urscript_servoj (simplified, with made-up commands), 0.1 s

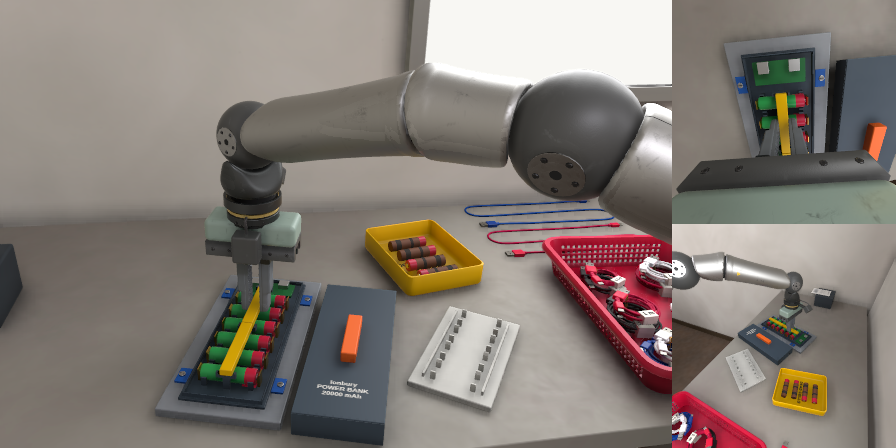R joints 30 66 -27 46 26 72 57, 581 -457 867, 0 0 -100, -95 30 0, 13. Torso joints 488. Camera 604 216 1301, -17 -89 -43, -98 17 3
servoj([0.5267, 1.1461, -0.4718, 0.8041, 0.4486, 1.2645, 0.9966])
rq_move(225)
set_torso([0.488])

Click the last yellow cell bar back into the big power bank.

servoj([0.5313, 1.1715, -0.4695, 0.7895, 0.4492, 1.2581, 1.0003])
rq_move(255)
set_torso([0.487])
